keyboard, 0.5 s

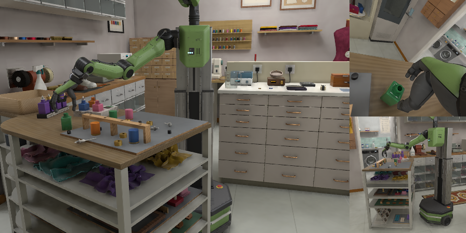R -520 284 1360, -2 100 3, -95 -1 -32, 62, tips 15 8 124, 24 85 126, 6 85 125, -10 40 66. Base. Camera 1260, 0 24 97, 100 2 0

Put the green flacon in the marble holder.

> d4 f30 s7 k1 l1
